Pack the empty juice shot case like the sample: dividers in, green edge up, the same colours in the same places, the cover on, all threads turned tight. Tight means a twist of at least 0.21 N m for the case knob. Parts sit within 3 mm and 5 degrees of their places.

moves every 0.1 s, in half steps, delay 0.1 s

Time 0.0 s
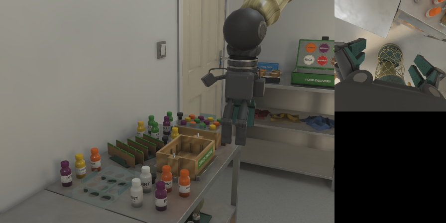C518 R539569424499600499537501593112e616457499

hold
B505500501
B518500503
B533500505
B544500507
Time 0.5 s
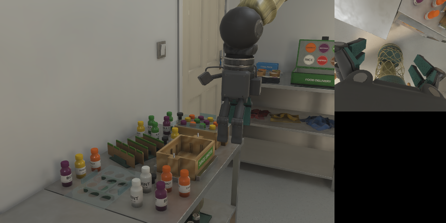C518 R533569425499600499536501593112e608456501

B550500509
B549500509
B541500507
B526500505
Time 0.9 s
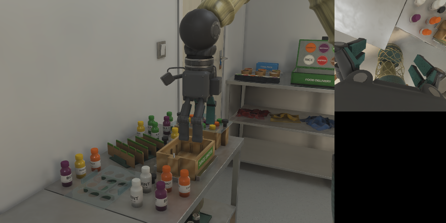C518 R513569430500600499534501594112e587457506

hold
hold
hold
hold
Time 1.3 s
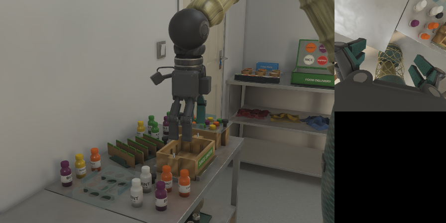C518 R512569429499600499533501594112e585456507

hold
hold
hold
hold
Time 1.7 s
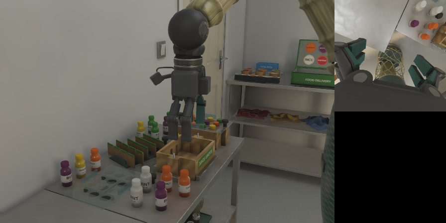C518 R511569430499600499533501594112e585456507

hold
R493486513500502500497
R486474530500504500489
R473480561500506500500
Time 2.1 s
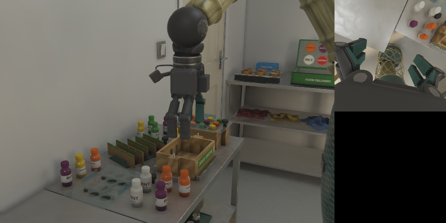C518 R510566433499600499535501594100e586456509

R462492588500508500491e506512555
R456498602500508500500e503518562
R455500603500510500491e505518556
R455502600500510500500e504518550
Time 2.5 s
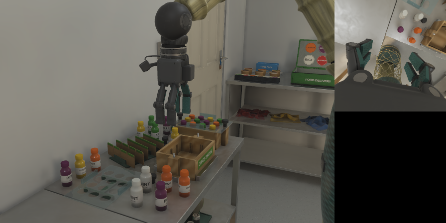C518 R501565454500600499541501591083e587460522

R455504600500510500492e503518548
R456506602503510501500e500520547
R455506600503510501491
R455510600500510500500
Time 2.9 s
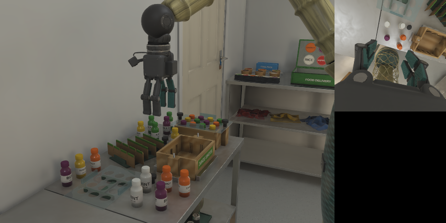C518 R491567476500600499547501588065e587464532

R455512600500510500492
R455516600503510501500e493526538
R455518600503510501491
R455522600501510502500
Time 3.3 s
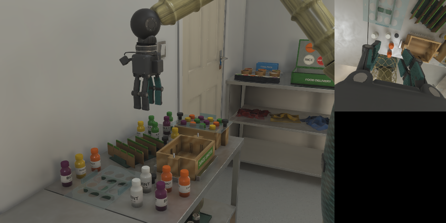C518 R482570498500600499554501584047e585470541

R456528597501510502492
R456534597501510502500e480538535
R457538595500510500491e476542535
R460544591500510500500e475542529
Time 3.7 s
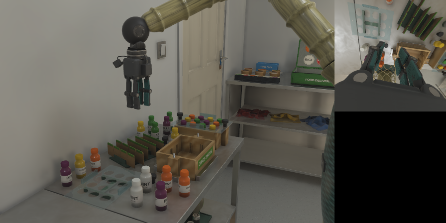C518 R472577519500600498560502580030e581478549

R461552588503508501494e473542526
R461560581503508501500e470546525
R465570575501510502500e468548521
R470582568501510502500e467550519
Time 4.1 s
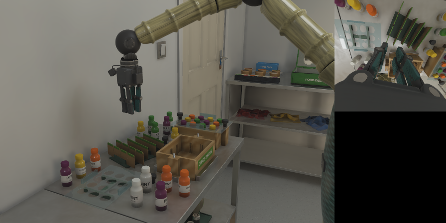C518 R464590538500600499565501576024e574489554

R473588557501510502500e466552518
R479596545501510502500e465552516
R485600531501510502500e465550511
R491590518500508500500e470542507
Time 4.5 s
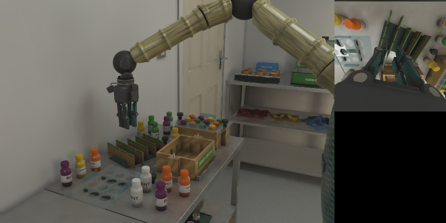C518 R460611549500600499571501570024e567500558

R495572507501506502500e477534503
R498550501501504502500
R501534497
R499516498
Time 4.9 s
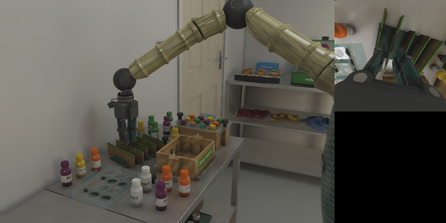C518 R459623550500600499573501568024e563506558

hold
hold
hold
hold
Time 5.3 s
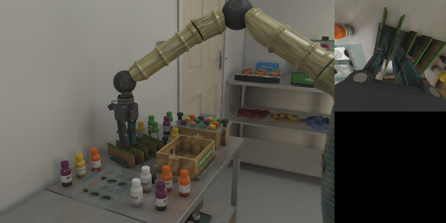C518 R459624550499600499573501568024e563506558

hold
R504514503
R505530506
R503540505
R501538502
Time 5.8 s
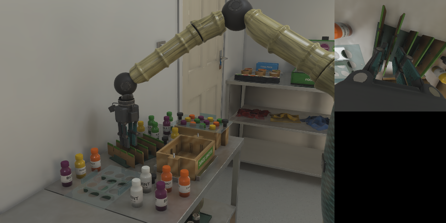C518 R459628551499600499573501568024e562509559

R502524499
hold
R499498498
R499498498500500500476
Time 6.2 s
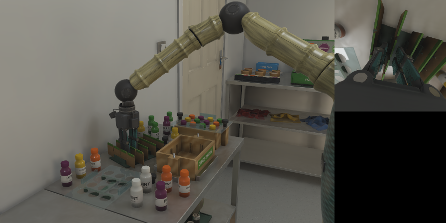C518 R460632551500600499573501568024e561510559

hold
hold
hold
hold
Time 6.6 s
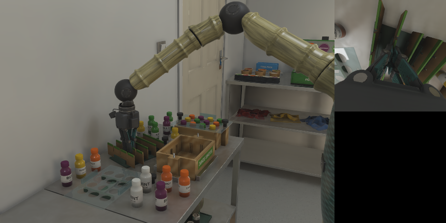C518 R459632551500600499573501568002e560510559

hold
R500476500e509490504
R502450499500504500500e517476502
R506432499500514500500e522462495
R513430495500526500500e526454489
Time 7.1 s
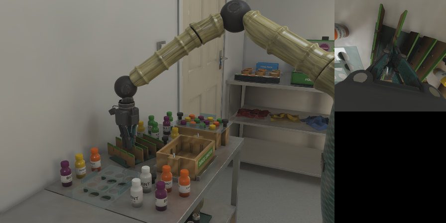C518 R460625551499600499575501566002e564505559

R525434491502534499500e532446488
R539444488501536497500e536444488
R551454489499538498500
R559462487499538498500
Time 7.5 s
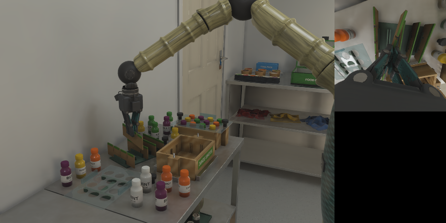C518 R466612549499600499589501546002e572493556

R562472485500538500500
R563478483500538500500e542450485
R566482483499538498500e542454485
R567486485499538498500e540454481
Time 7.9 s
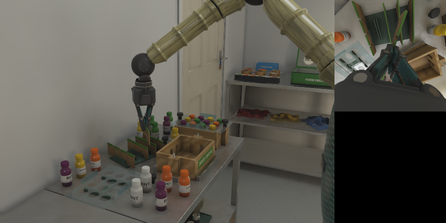C518 R480607546499600499598502518002e581481553

R568490483499538498500e538454478
R568492483501536497500e536456474
R568494483501536497500e534456471
R568496483499538498500e533458469
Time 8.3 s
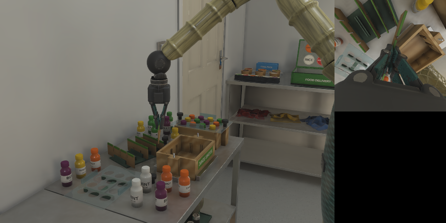C518 R493605543499600499600501494002e588474549

R568502483500538500500e531462468
R564510484502536499500
R546524489501532497500
R526532493499526498500
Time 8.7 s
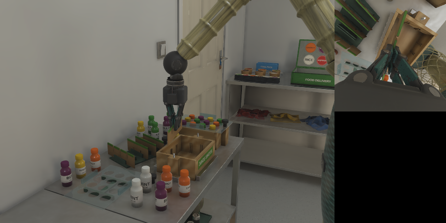C518 R508606539499600500593501463002e594464540

R512532496499516498500
R504522500500506500500
R502510499500502500500
hold
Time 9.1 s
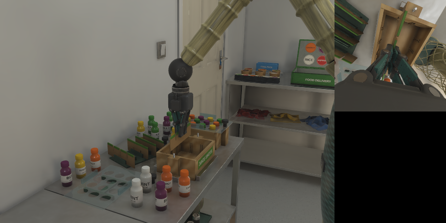C518 R511612538500600499589500454002e591465538

hold
hold
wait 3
R502506499501500502500
R504512498
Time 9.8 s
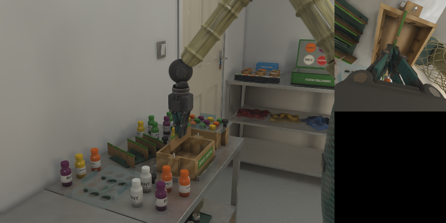C518 R511612538500600499589500454002e591465538

R504522498e493510508
R500528500e488514511
R500526500e485512506
R500518500e488506502
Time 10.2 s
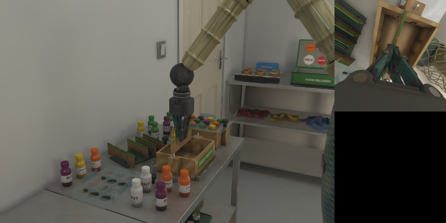C518 R511617538499600499589501454002e588467539

R499510498e494504501
Re497502499
R500500500
hold
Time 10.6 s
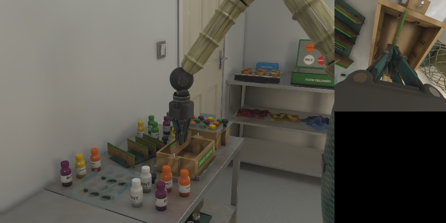C518 R511619538499600499589501454002e587468539

hold
hold
R500500500498498501500
R502502499
hold
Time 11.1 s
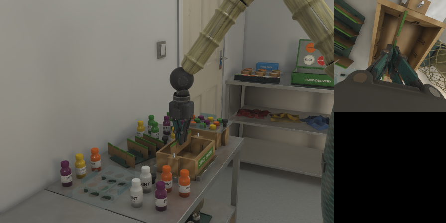C518 R511619538499600499589501454002e588468540

R501506497
R499510498
R500508500
R500498500
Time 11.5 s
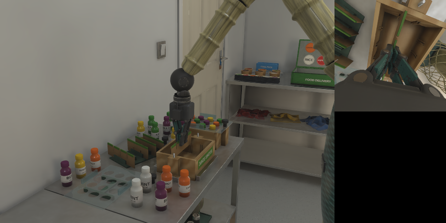C518 R511620538498600498589501455002e588469541

hold
hold
hold
hold
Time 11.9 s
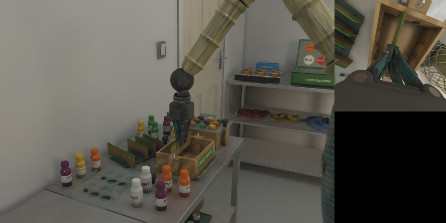C518 R511620538499600499589501454002e587469540

hold
hold
R500500500
R500500500503502501500
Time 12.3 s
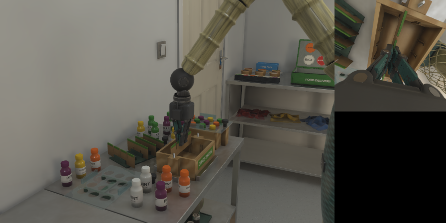C518 R511620538499600499589501454002e587469540

R498502501
hold
R500502500
R501504502
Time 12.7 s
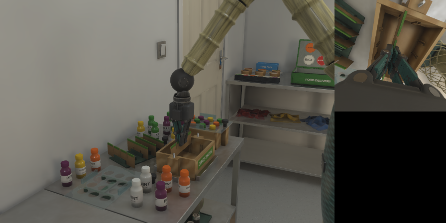C518 R511620538498600500589501454002e586468539

R502504499
hold
R500502500
R500500500
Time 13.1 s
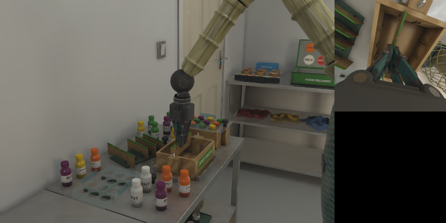C518 R511621538498600500589501454002e586469538

hold
hold
hold
R500514500
R500530500
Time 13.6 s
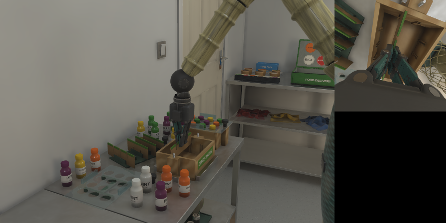C518 R511621538498600500589502454002e585469538

R499540498
R499538498
R502530499
R500520500498500501510e490514512
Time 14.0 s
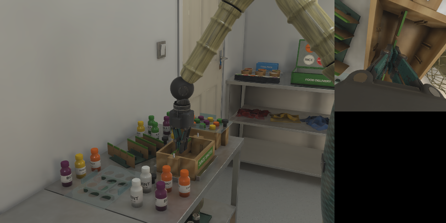C518 R511630538498600500589501454002e579473538

R500510500498500501508e498508513
Re500502504
hold
hold
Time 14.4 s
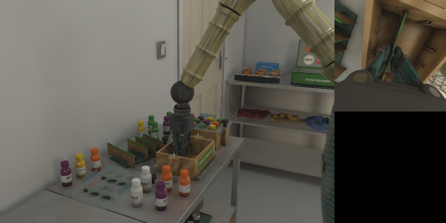C518 R511632539498600499589501454014e579474540

hold
hold
R499476498
R501450497502498499500
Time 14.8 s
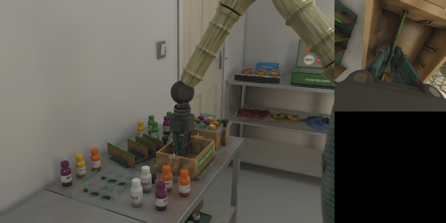C518 R511631538498600499589501454014e580473539

R502426499502496499500e553468502
R497412499500490500500
R484418504500480500500
R468436503500470500503
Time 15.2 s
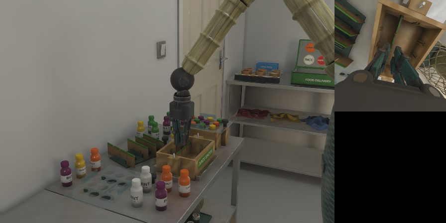C518 R511615538498600499591502459014e592466540

R447462503499464498500e503516532
R433480506499462498505e480532535
R428496509500464500500e465540532
R424502506500464500506e459544526
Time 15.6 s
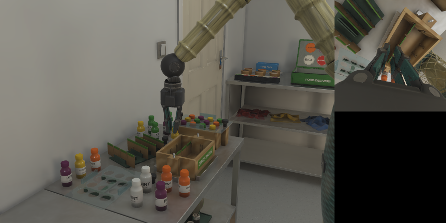C518 R499607540499600499599501484014e589472547

R426504505500464500500e457546522
R426504505501464502500e457546521
R425506508501464502500e456546519
R427508507501464502503e454548515
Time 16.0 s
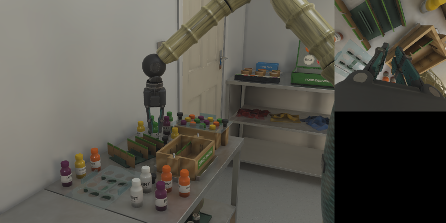C518 R485608541499600499600501508020e582479550

R428512504500464500500e455550513
R426514505500464500500e453554509
R429518506501464502500
R430522505499464503500
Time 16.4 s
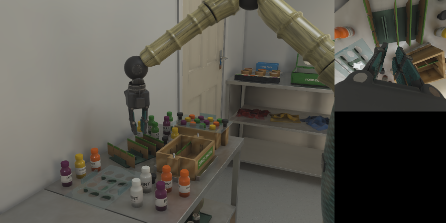C518 R467610543500600499593500538023e569494553

R435530505499464503500
R442538506501464502500
R459544503501470502500
R477540499501476502500e477540508
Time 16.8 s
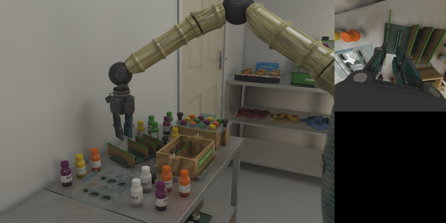C518 R453617544500600499579501561023e559506553

R491532500501486502500
R498520501501494502500
R501510497
R501502497500500500500
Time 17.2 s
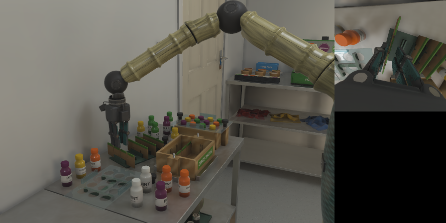C518 R451623545499600499573501568023e557509554

hold
hold
hold
R502518495
R503536492
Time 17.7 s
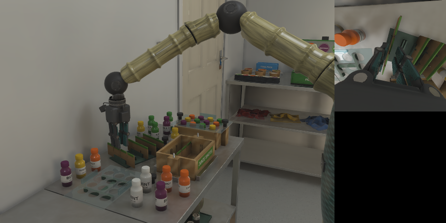C518 R451624544499600499573501568023e557510554

R502542495
R500534500
R501518502
R500504500
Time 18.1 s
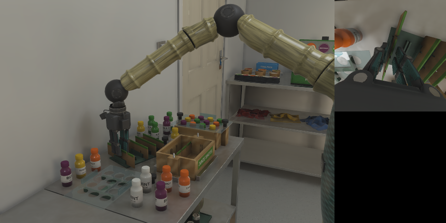C518 R452632544500600499573501568023e554513554

hold
R502500499500500500477
hold
hold
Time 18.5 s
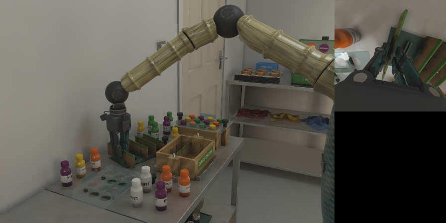C518 R452633544500600499573501568002e555513554

hold
R499498498
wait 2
R500474500e510492506
R502446499500502500500e518476504
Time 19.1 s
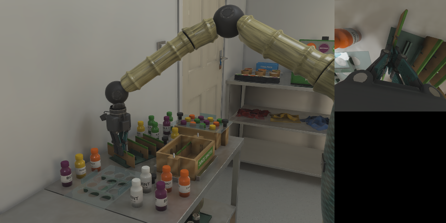C518 R452632544500600499573501568002e555512554

R508422498500512500500e526458498
R518414495500522500500e532444492
R537420494500530500500e544432493
R561436491500536500500e552430495
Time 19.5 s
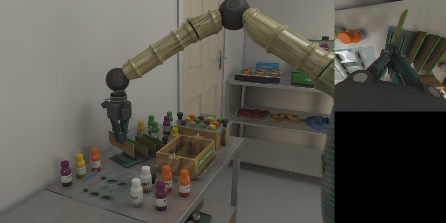C518 R455616543499600499581502559002e563501553

R575452488499538498500e559430496
R584464488499538498500e561432495
R587474486501538497500e560436493
R587480486501540497500
